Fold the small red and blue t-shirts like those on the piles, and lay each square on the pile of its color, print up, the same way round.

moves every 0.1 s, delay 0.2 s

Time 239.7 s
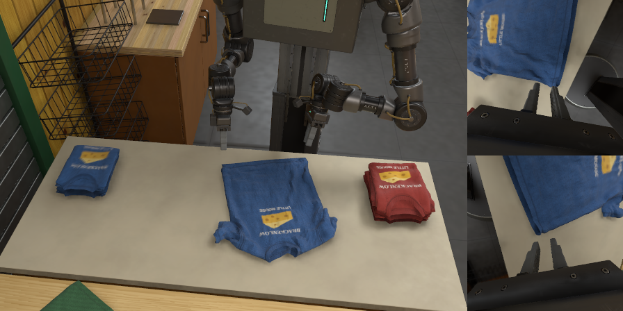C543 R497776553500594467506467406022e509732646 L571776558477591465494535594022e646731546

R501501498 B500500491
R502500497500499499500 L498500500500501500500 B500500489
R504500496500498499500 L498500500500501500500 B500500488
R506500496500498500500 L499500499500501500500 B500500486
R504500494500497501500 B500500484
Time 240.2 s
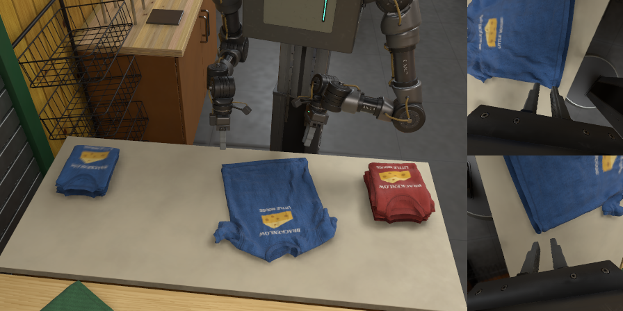C543 R496776554500594467505467406022e513732646 L568776558476591466498535594022e643731543

R503500494500497500500 L497499500500501500500 B500500482
R505500493500497500500 L497499501 B500500480
R508500491500497500500 L499500500500501500500 B500500479
R509500490500496500500 L500500500 B500500479
R510500489500495500500 L499500500 B500500478
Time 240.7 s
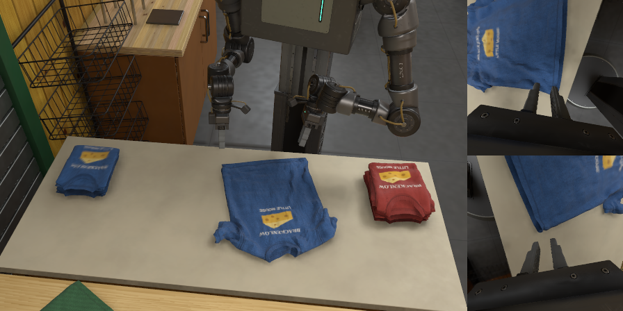C543 R495776556498594467504467406022e510734648 L564776558473591468506535594022e638731537

R509500490500495500500 B500500477
R508500490500496500500 B500500477
R509500489500496499500 B500500477
R509500488500495500500 L500500500500501500500 B500500477
R510500488500495500500 B500500477
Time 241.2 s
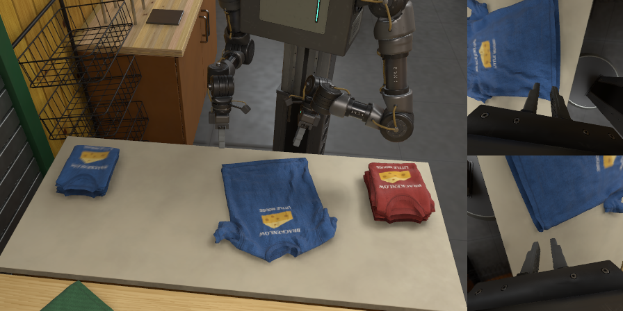C543 R495776556498594467503467406022e512735647 L559776558470591471514535593022e631731531

R509500489500495500500 L500500500500500500500 B500500478
R509500489500496499500 L500500500 B500500479
R508500489500496500500 B500500481
R508500490500496500500 L501500500500499500500 B500500482
R508500491500496500500 L501500500 B500500484
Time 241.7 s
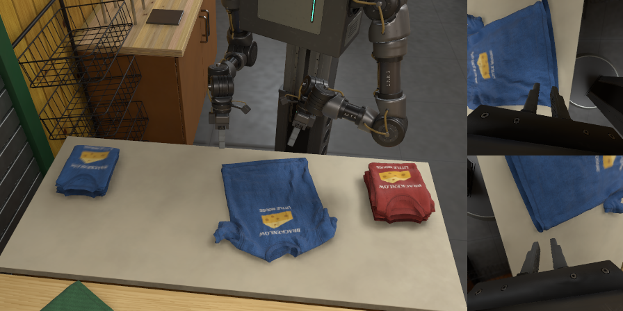C543 R495776555499594467503467406022e514736646 L555777559468591473523535591022e625731526

R508500491500496500500 L501500500 B500500485
R507500492500496500500 L502500500 B500500487
R505500493500497500500 L502499499500499500500 B500500489
R505500494500497500500 B500500492
R505500495 L502500500500499500500 B500500494
